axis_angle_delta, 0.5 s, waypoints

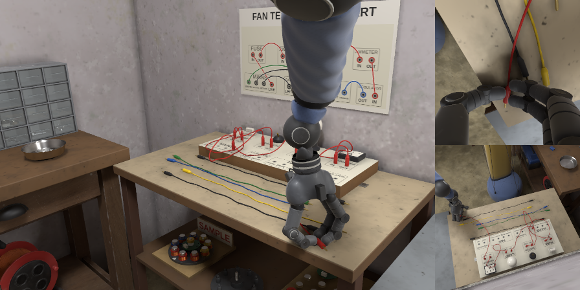R 623 -624 3, 5 -16 -99, 84 -53 12, 4, tips 0 -14 158, 15 12 160, -15 12 160. Base. Camera -93 -909 496, 75 58 -32, 60 -80 -4

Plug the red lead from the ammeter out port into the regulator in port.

position: 0.0 -0.1 1.3; rotation: -0.92 0.16 0.35 0.1; gripper: 0.0; thumb: 0.0 0.7 -0.3; index: 0.0 -0.5 -0.2; middle: 0.0 -0.5 -0.2
base: 0.0 0.0 0.0
